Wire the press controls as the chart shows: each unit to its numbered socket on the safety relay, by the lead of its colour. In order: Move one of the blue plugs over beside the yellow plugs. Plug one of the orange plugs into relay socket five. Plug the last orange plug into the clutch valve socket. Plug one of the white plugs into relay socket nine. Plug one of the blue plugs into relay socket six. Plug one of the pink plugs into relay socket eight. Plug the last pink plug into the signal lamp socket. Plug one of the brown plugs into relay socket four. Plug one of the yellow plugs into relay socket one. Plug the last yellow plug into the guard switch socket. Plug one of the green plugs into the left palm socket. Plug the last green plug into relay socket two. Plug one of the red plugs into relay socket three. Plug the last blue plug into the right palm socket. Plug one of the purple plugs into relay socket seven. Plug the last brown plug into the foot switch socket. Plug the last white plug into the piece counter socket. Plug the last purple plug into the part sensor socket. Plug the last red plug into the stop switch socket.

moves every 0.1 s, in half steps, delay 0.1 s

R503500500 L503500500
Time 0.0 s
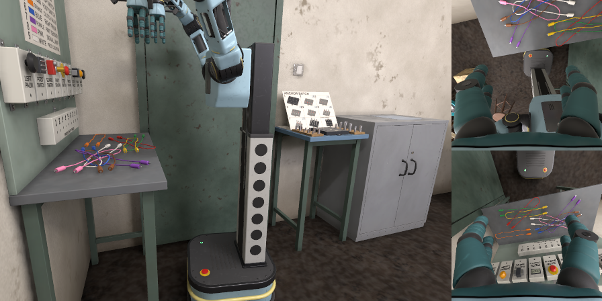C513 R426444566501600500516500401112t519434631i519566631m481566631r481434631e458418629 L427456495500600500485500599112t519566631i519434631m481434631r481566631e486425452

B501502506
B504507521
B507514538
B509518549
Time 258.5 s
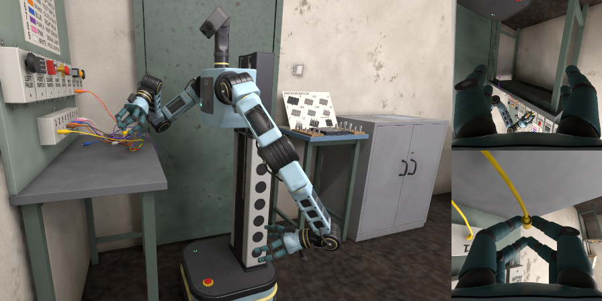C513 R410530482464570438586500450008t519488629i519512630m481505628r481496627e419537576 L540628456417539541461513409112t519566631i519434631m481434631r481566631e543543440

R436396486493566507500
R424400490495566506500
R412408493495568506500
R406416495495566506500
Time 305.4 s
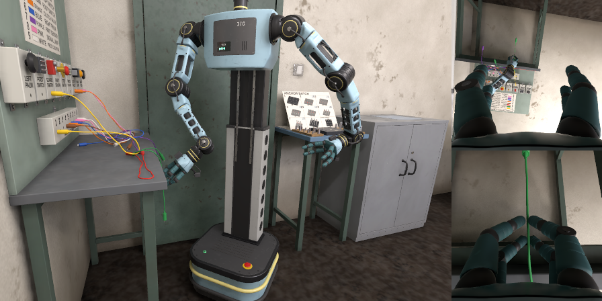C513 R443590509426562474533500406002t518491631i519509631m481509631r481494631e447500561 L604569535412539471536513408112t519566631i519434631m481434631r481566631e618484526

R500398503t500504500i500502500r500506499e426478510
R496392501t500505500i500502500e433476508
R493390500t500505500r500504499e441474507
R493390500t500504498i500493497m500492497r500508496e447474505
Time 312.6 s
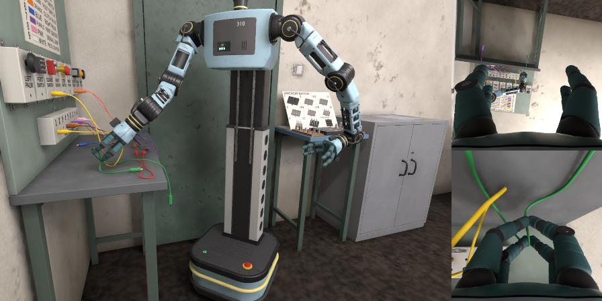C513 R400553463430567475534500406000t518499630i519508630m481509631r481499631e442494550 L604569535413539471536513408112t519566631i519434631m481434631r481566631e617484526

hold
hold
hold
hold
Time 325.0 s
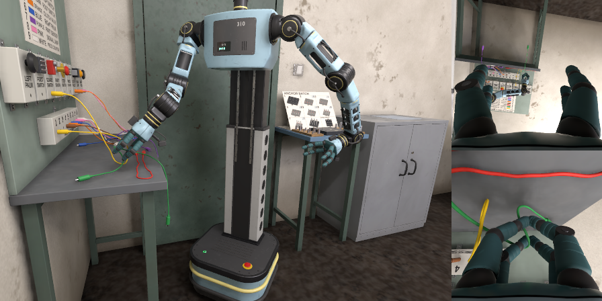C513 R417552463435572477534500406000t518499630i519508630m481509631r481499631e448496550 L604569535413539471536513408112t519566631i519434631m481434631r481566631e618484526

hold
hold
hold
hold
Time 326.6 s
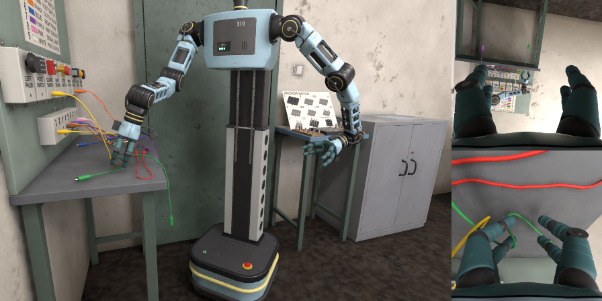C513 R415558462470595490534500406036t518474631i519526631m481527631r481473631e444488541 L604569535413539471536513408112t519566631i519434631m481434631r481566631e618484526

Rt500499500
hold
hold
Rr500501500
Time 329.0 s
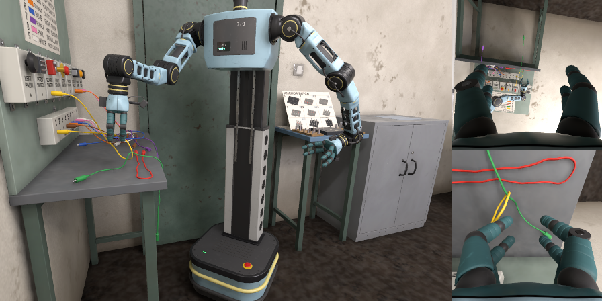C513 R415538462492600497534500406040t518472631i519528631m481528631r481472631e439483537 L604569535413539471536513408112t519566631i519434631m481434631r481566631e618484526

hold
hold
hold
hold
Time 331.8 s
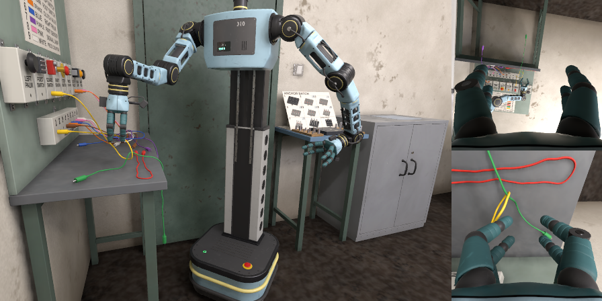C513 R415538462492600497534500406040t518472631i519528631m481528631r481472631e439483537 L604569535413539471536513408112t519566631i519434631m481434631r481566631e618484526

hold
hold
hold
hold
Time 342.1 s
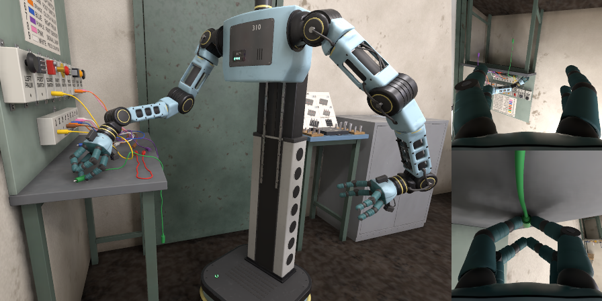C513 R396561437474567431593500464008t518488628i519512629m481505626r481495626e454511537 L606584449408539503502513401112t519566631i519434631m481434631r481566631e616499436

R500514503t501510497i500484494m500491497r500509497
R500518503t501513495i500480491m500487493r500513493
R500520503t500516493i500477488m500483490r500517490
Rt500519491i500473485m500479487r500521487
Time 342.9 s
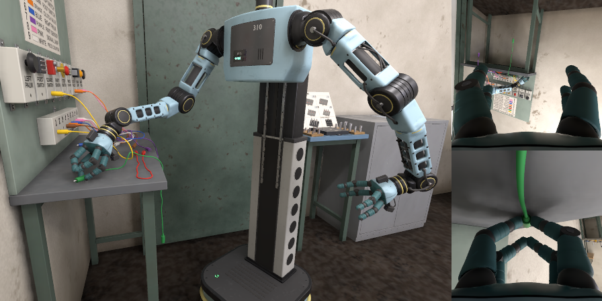C513 R396561437473566430593500464008t518488629i519512629m481505627r481495627e454511536 L607584449408539503502512401112t519566631i519434631m481434631r481566631e616499436

R501466502
R504444502t501520490i500469481m500477484r500523484
R516412506498512501500t501514494i500476488m500484491r500516491
R526382509498526501500t500510496i500483492m500490495r500509495
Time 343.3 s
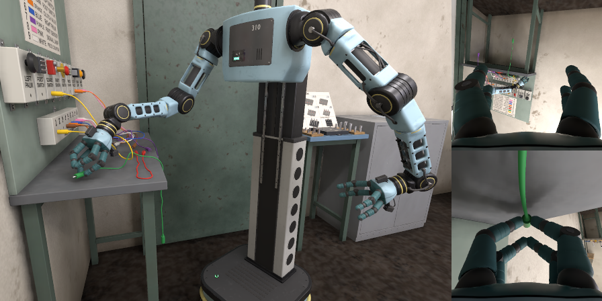C513 R396557437474567431593500464008t518489629i519512629m481505627r481495627e454512538 L606584449408539503502513401112t519566631i519434631m481434631r481566631e616499436

R531362512497538500500t500513495i500479490m500486493r500513493e536518499
R529356514497544500500t500516493i500475487m500483490r500517490e535516480
R520358511498552501500t500519491i500472484m500479487r500521487e532510455
R507364507497560502500t500521489i500469481m500476484r500524484e524500429
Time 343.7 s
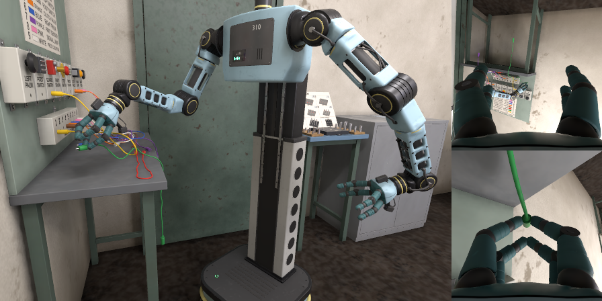C513 R401534439461567437585500447008t518488629i519512629m481505627r481495627e459514539 L606584449408539503502513401112t519566631i519434631m481434631r481566631e616499436

R494374502497572502500t500523487i500466477m500473481r500526481
R484388494497576502500
R468408483497568502500m500474481
R458430471497552502500
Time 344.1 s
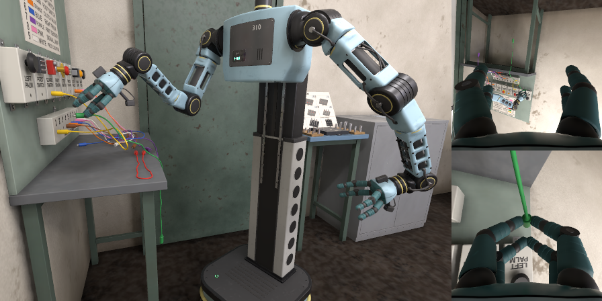C513 R400512440438566456558500418007t518489629i519512629m481505627r481495627e463513524 L606584449408539503502513401112t519566631i519434631m481434631r481566631e616499436

R444456459500536503500
R439478455500522503500
R455492468
R478496486498504501500
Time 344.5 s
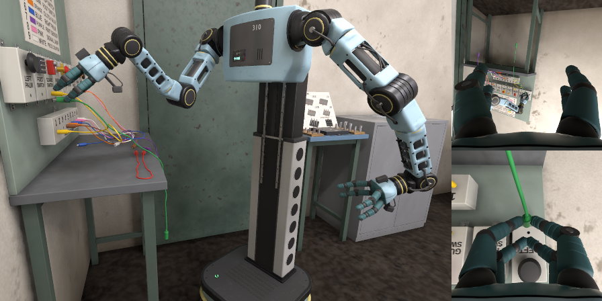C513 R391503433428565473535500406007t518489629i519512629m481505627r481495627e459503509 L606584449408539503502513401112t519566631i519434631m481434631r481566631e616499436

hold
Rt500517492i501472484m500480488r500520488
R501498502t500512495i501480490m500488493r500512493
Rt500509497i501484493m500492496r500508496
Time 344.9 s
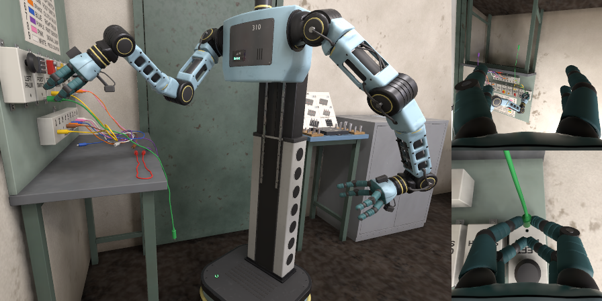C513 R388503431428564474533500406008t518489629i519512629m481505627r481495627e458501507 L606584449408539503502513401112t519566631i519434631m481434631r481566631e616499436

Ri501484493
R498500501i501484493
hold
hold
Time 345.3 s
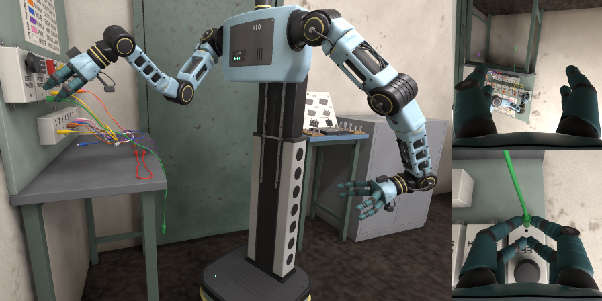C513 R388503431428564474533500406009t518488630i519512630m481506628r481494627e458501507 L606584449408539503502513401112t519566631i519434631m481434631r481566631e616499436

hold
hold
hold
hold
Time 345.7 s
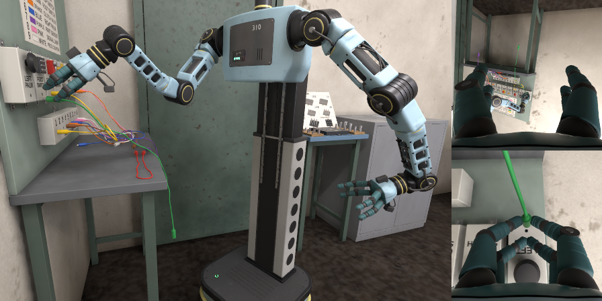C513 R388503431428564474533500406009t518488630i519512630m481506628r481494627e458501507 L606584449408539503502513401112t519566631i519434631m481434631r481566631e616499436

hold
hold
hold
Ri501484493
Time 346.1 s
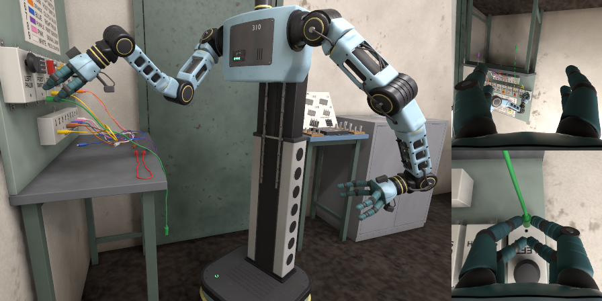C513 R388503431428564474533500406009t518487630i519512630m481506628r481494627e458501507 L606584449408539503502513401112t519566631i519434631m481434631r481566631e616499436

Ri501484493
R502500503i501484493
R512502506i501484493
R522504511502500499500i501484493
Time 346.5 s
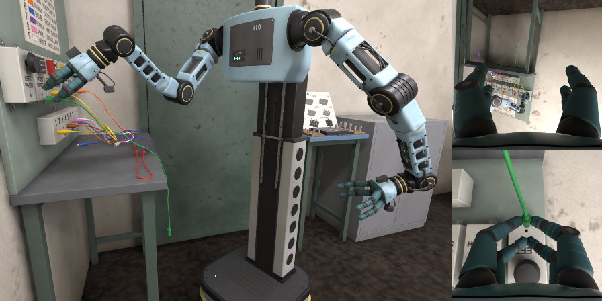C513 R388503431428564474533500406009t518487630i519512630m481506628r481494627e458501507 L606584449408539503502513401112t519566631i519434631m481434631r481566631e616499436

R520504511i501484493
Ri502484494
Ri502485494
Ri502484493
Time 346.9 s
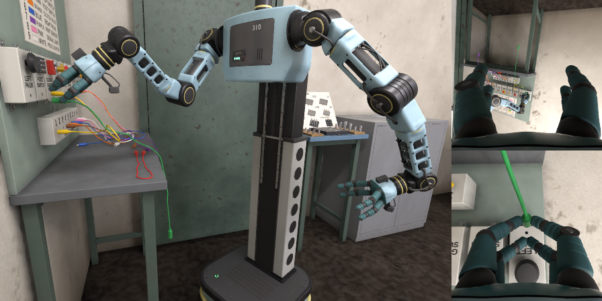C513 R391504432428564475533500406009t518487630i519512630m481506628r481494627e459503508 L606584449408539503502513401112t519566631i519434631m481434631r481566631e616499436

Ri502484493
Ri502484493
Ri502484493
R501498504i502484493
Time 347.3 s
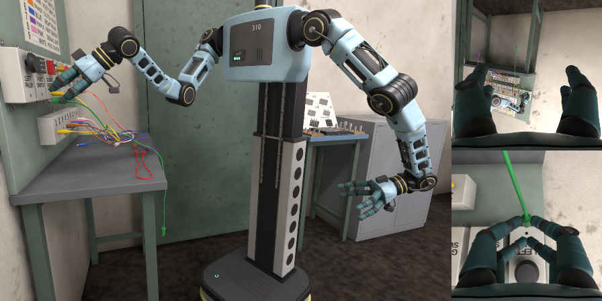C513 R391504432428565475533501406009t518487630i519512630m481506628r481494627e459503508 L606584449408539503502513401112t519566631i519434631m481434631r481566631e616499436

R501498504i502484493
R501498504i502484493
Ri502484493
Ri502484493
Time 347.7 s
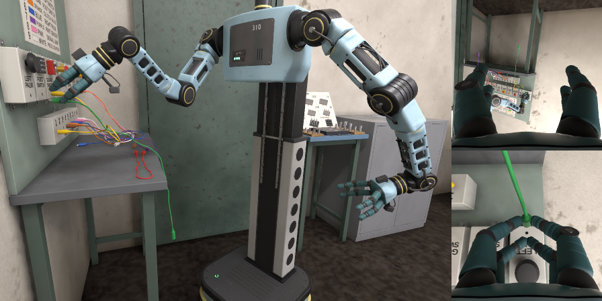C513 R391504432428565475533500406009t518487630i519512630m481506628r481494627e459503508 L606584449408539503502513401112t519566631i519434631m481434631r481566631e616499436

Ri502484493
Ri502484493
Ri502484493
Ri502484493
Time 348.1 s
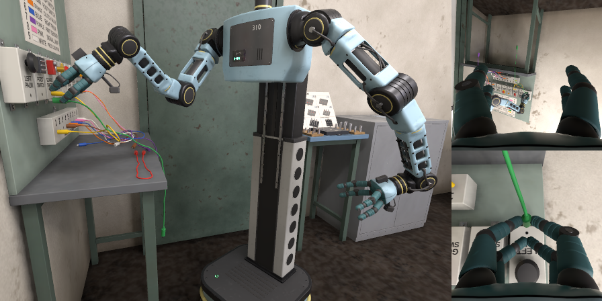C513 R391504432428565475533501406009t518487630i519512630m481506628r481494627e459503508 L606584449408539503502513401112t519566631i519434631m481434631r481566631e616499436

Ri502484493
Ri502484493
Ri502484493
Ri502484493
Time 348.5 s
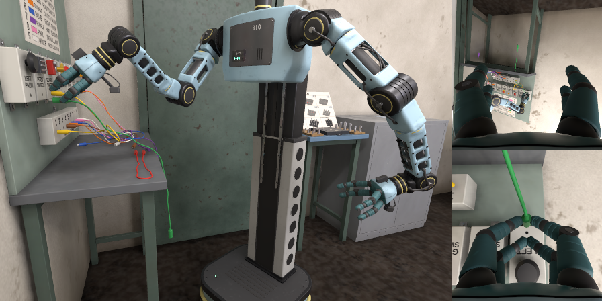C513 R391504432428565475533501406009t518487630i519512630m481506628r481494627e459503508 L606584449408539503502513401112t519566631i519434631m481434631r481566631e616499436

Ri502484493
Ri502484493
R497498502i502484493
R487494499498500501500i502484493
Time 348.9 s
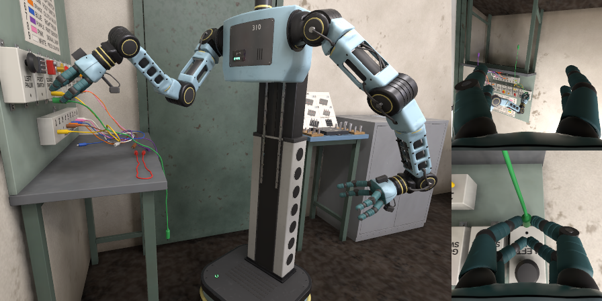C513 R391504432428565475533501406009t518487630i519512630m481506628r481494627e459503508 L606584449408539503502513401112t519566631i519434631m481434631r481566631e616499436

R480492497i502484493
R483494497i503484493
Ri503484493
Ri503484493
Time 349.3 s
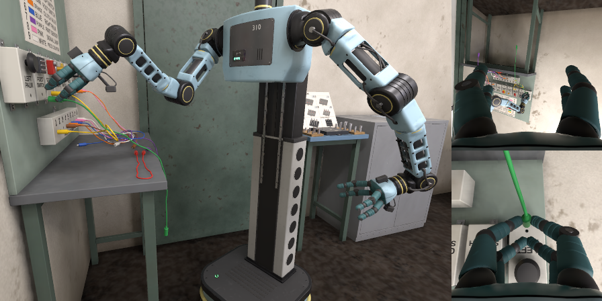C513 R389503431428564475533500406009t518487630i519512630m481506628r481494627e458502507 L606584449408539503502513401112t519566631i519434631m481434631r481566631e616499436

Ri503484493
Ri503484493
Ri503484493
Ri503484493
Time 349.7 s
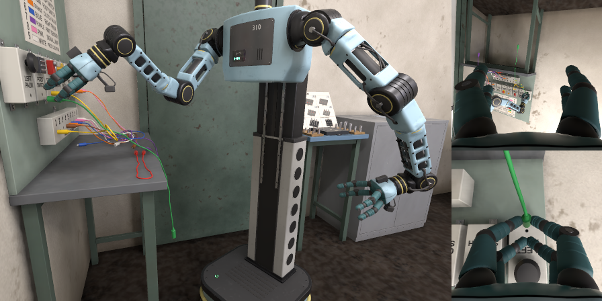C513 R389503431428564474533500406009t518487630i519512630m481506628r481494627e458501507 L606584449408539503502513401112t519566631i519434631m481434631r481566631e616499436

Ri503484493
Ri503484493
Ri503484493
Ri503484493
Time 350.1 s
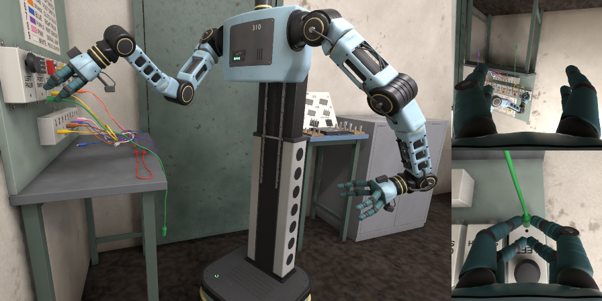C513 R389503431428564474533500406009t518487630i519512630m481506628r481494627e458501507 L606584449408539503502513401112t519566631i519434631m481434631r481566631e616499436

Ri503484493
Ri503484493
Ri503484493
R497496502498500501500i503484493
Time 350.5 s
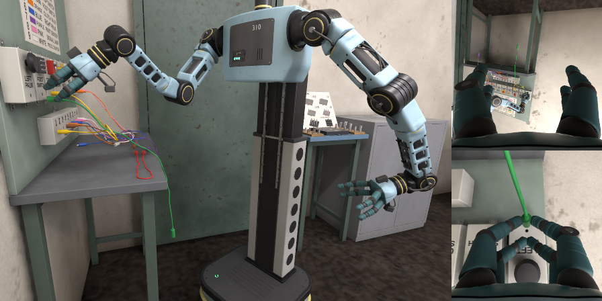C513 R389503431428564474533500406009t518487630i519512630m481506628r481494627e458501507 L606584449408539503502513401112t519566631i519434631m481434631r481566631e616499436

R487490499496500505500i503484493
R479486498496498508500i503484493
R475490496497498507500i503484493
R480494497i503484493
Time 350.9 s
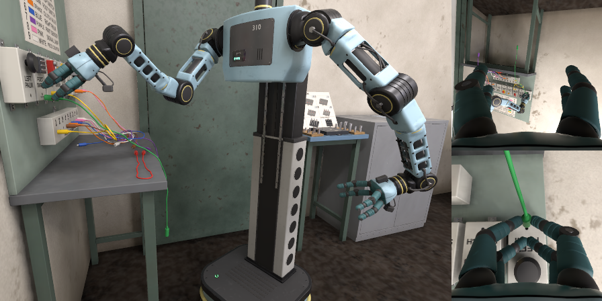C513 R387502431426562473534500406009t518487630i519512630m481506628r481494627e457501507 L606584449408539503502513401112t519566631i519434631m481434631r481566631e616499436

R487498499i503484493
Ri503484493
Ri503484493
Ri503484493
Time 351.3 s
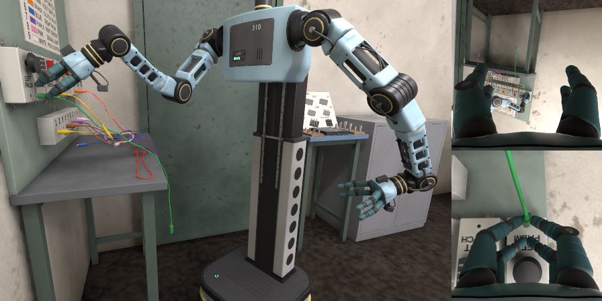C513 R384501430425561473534500406009t518487630i519512630m481506628r481494627e456500507 L606584449408539503502513401112t519566631i519434631m481434631r481566631e616499436

Ri503484493
Ri504484493
Ri504484493
Ri504484493
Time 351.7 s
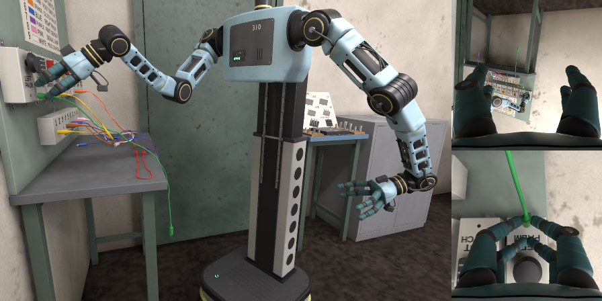C513 R384501430425561473534500406009t518487630i519512630m481506628r481494627e456500507 L606584449408539503502513401112t519566631i519434631m481434631r481566631e616499436

Ri504484493
Ri504484493
Ri504484493
Ri504484493
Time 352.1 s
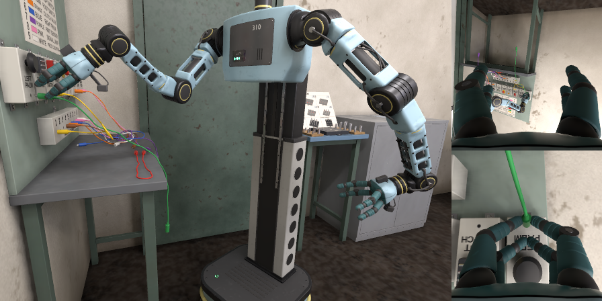C513 R384501430425561473534500406009t518487630i519512630m481506628r481494627e456500507 L606584449408539503502513401112t519566631i519434631m481434631r481566631e616499436

Ri504484493
Ri504484493
R500500503i504484493
R496500501i504484493
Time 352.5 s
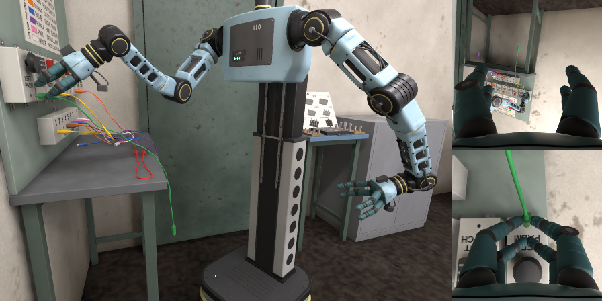C513 R384501430425561473534500406009t518487630i519512630m481506628r481494627e456500507 L606584449408539503502513401112t519566631i519434631m481434631r481566631e616499436

R490500500i504484493
R486498498i504484493
R487498499497502507500i504484493
R494500502493500517500i504484493
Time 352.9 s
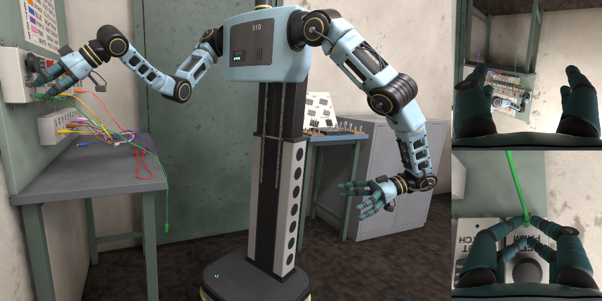C513 R382501429425561473534500406009t518487630i519512630m481506628r481494627e455499507 L606584449408539503502513401112t519566631i519434631m481434631r481566631e616499436

R501500504491500526500t500511495i504483492m500490495r500510495
R502500503491500526500t499514493i504479489m500486492r500514492
R501498502494500519500t499517492i504475486m500482490r500518490
R498498501495500511500t500514494i504479489m500486492r500514492
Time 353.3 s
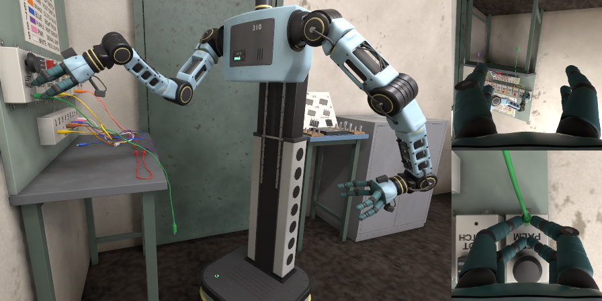C513 R382501429419550471534500406008t518488630i519512630m481506628r481495627e456502510 L606584449408539503502513401112t519566631i519434631m481434631r481566631e616499436

R494498502t500516493i504475486m500483490r500517490
R490498500t500518491i504472483m500479487r500520487
R483498497t500521489i504469480m500476484r500523484
R479498495t500523487i503466477m500473481r500526481
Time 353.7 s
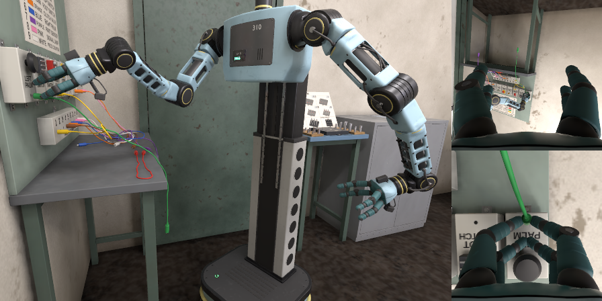C513 R382501429417546470534500406008t518488630i519512630m481505628r481495627e456503511 L606584449408539503502513401112t519566631i519434631m481434631r481566631e616499436

R478498496498500504500i503466477
R478500496497500510500i504466477m500474481
R479502498495500513500t499522488i504466477
R483504497493500517500i504466477
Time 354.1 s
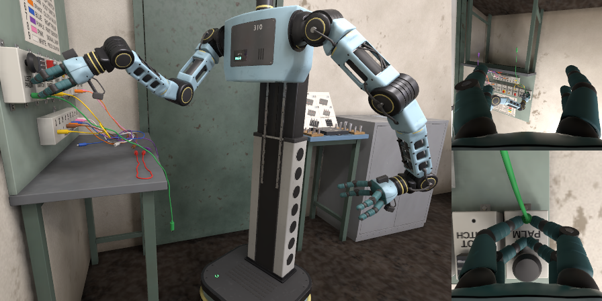C513 R381501429416545470534500406007t519489629i519512629m481505627r481495627e456502510 L607584449408539503502512401112t519566631i519434631m481434631r481566631e616499436

R486504498492500520500
R486504498492500520500
R486504498494500516500
hold
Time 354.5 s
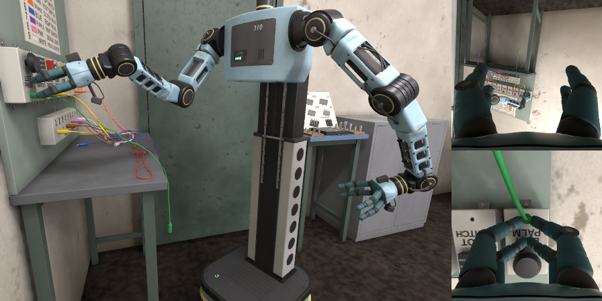C513 R381500429412535468534500406007t518488629i519511629m481505627r481495627e456504513 L607584449408539503502512401112t519566631i519434631m481434631r481566631e616499436

hold
hold
hold
hold
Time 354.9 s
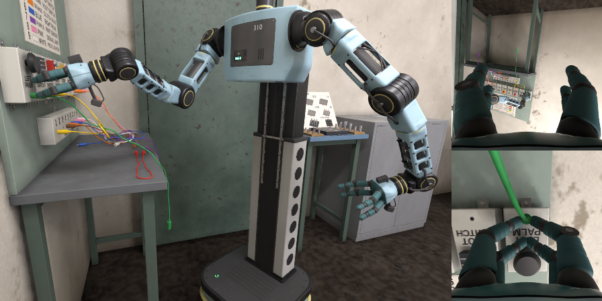C513 R381500429411532468534500406007t518488629i519511629m481505627r481495627e457505514 L607584449408539503502512401112t519566631i519434631m481434631r481566631e616499436

hold
R494502502
R503502505
R505502504
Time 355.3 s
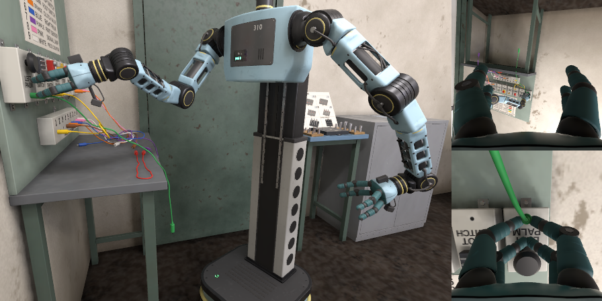C513 R381500429411532468534500406007t518488629i519511629m481505627r481495627e457505514 L607584449408539503502512401112t519566631i519434631m481434631r481566631e616499436

R505500504
hold
Rt501520489i499469481m500477484r500523484
Rt501515494i499477488m500484491r500516491
